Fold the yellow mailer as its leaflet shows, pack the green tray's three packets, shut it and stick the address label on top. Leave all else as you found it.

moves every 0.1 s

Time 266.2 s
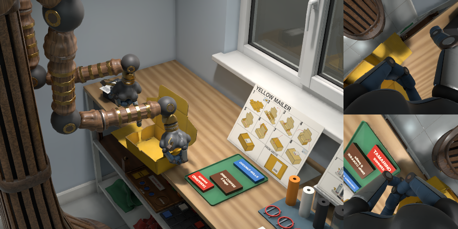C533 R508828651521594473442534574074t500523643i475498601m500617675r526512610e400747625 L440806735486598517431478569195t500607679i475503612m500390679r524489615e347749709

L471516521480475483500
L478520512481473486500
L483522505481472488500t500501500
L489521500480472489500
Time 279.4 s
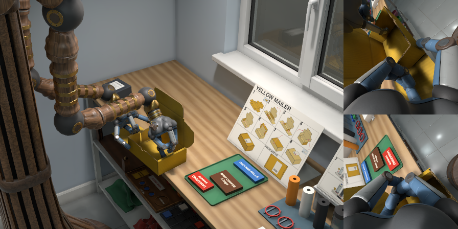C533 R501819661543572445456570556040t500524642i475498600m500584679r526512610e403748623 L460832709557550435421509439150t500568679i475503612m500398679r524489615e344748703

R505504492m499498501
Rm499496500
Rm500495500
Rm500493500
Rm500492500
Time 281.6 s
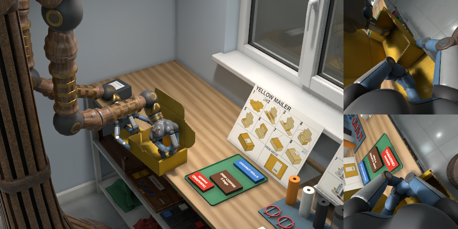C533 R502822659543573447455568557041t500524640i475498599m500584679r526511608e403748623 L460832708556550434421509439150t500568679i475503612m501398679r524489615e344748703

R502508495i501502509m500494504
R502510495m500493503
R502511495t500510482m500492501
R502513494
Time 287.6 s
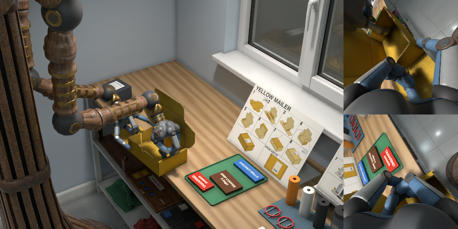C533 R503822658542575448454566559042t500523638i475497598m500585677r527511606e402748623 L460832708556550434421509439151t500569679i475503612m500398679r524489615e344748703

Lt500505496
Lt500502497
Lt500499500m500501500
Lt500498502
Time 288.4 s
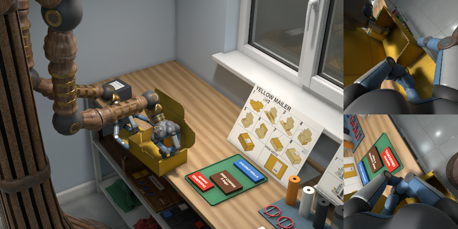C533 R504822658542575448454566559042t500523638i476497598m500585677r527511606e402748623 L460832709557550435421509439155t500572678i475503612m500397679r524489615e344748703

hold
Lt500495500
Lt500494500
Lt500487498m500503501
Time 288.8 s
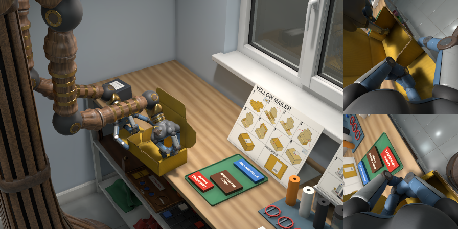C533 R504822658542575448454567559042t500523637i476497598m500584677r527511606e402748623 L460832709557550434421509439157t500572678i475503612m500396678r524489615e344748703

Lm500506502
Rt500512481 Lm500509503
Lm500512503
Rm499485500 Lm499514503
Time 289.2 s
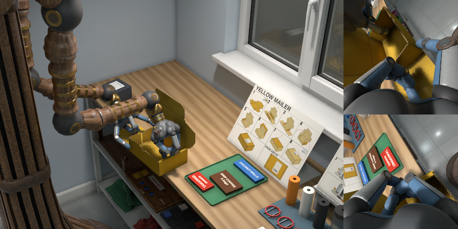C533 R504822658542575448454567559041t500523638i476497597m500584677r527511606e402748623 L460832709556550434421509439151t500566677i475503612m500395678r524489615e344748703

Lm499515503
hold
hold
R499508497
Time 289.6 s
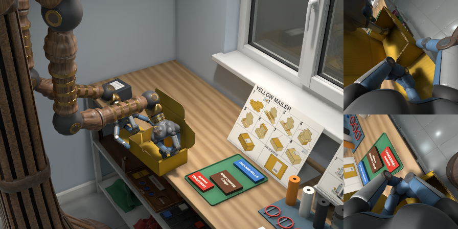C533 R504822658542575448454567559041t500523638i475497597m500584677r527511606e402748623 L460832709557550434421509439151t500567677i475503612m500397679r524489615e344748703

R499505497
R499502496
R499498496
R500496496
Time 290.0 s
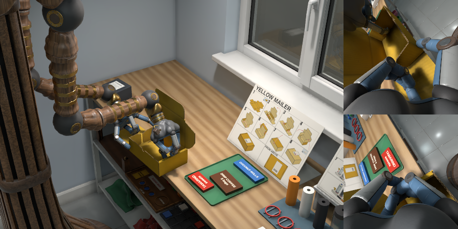C533 R503821658542573446455568557039t500524640i476497598m499583677r527511607e402748623 L460832709556550434421509439150t500568677i475503612m501398679r524489615e344749703

R501495495
R502495495m499486500
R503496494
hold
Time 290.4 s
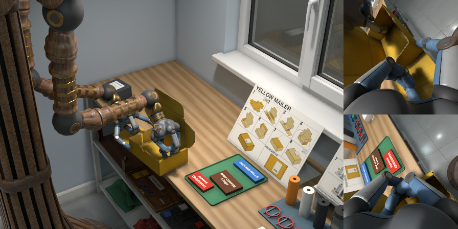C533 R504819657543572446455569557038t500524640i476498598m499582677r527511607e401748623 L460832708556550434421509439150t500568678i475503612m501398679r524489615e344748703

Rm499485500
hold
hold
R503501494502500501500
R505504492507500505500
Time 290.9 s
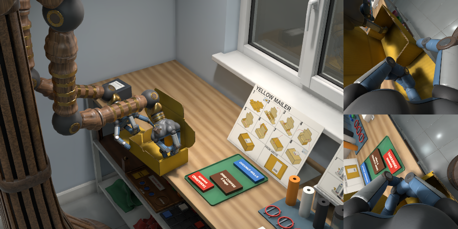C533 R504820657542574447454567558038t500524640i476498598m498582677r527511607e401747623 L460832708556550434421509439150t500568678i475503612m501398679r524489615e344748703

R507506490511500508500
R508507489512500509500m499486500
R507509490510500508500m499486500
R505509492507500505500e502500503
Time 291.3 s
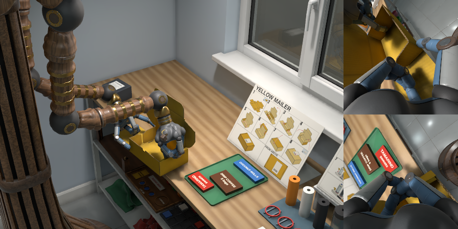C533 R506824654530587461446549568037t500524640i476498598m497581677r527511607e399747624 L460832708556550434421509439150t500568678i475503612m502398679r524489615e344748703

R504509495504500502500e502500503
R503508496m500485500
R502505496
R502503495499501499500m499487500
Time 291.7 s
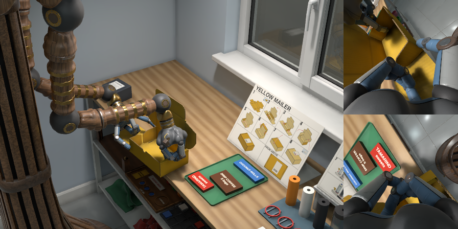C533 R506827654528590466444544570033t500524641i475498598m497577676r527511607e399747625 L460832708556550434421509439150t500568678i475503612m501398679r524489615e344748703

R503502495m499487500
hold
R503501495497500498500m499487500
R502499497494500495500m499487500
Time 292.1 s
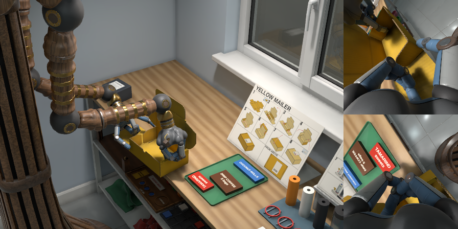C533 R506827654527590466444543570032t500524641i475498598m496576675r527511607e399747625 L460832708556550434421509439150t500568678i475503612m501398679r524489615e344748703

R500498499490500491500m499486500
R499499501488500490500
R499499501488501491500m499487500
R499500500492501493500m499487500
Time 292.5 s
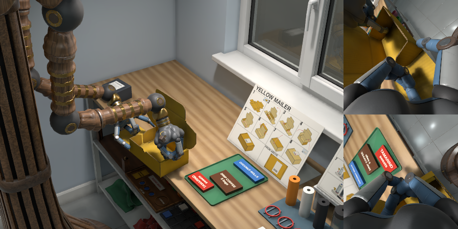C533 R506825655536582455449557564031t500524641i476498598m496575675r527511607e400747624 L460832708556550434421509439150t500568678i475503612m501398679r524489615e344748703

R499502499495500496500m499486500
hold
hold
R500507498t500512478
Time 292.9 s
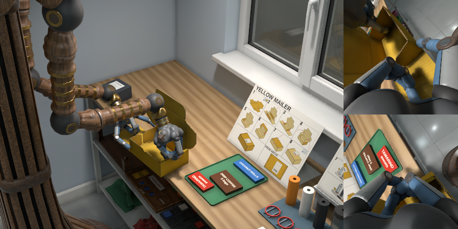C533 R506825655537581455449559563032t500523641i476497599m496575674r527511608e400747624 L460832708556550434421509439150t500568678i475503612m501398679r524489615e344748703

R500510498i500503509
hold
R499508498
hold
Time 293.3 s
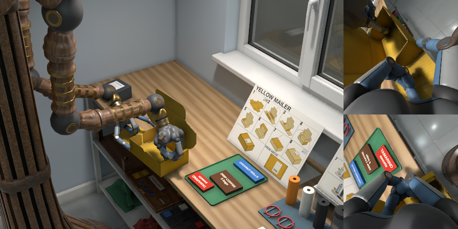C533 R506827655537582456449557564030t500523642i475498599m496573673r527511608e400747624 L460832708556550434421509439150t500568678i475503612m501398679r524489615e344748703

hold
R499503499494501495500
R499500499492501494500
R499498499491501494500
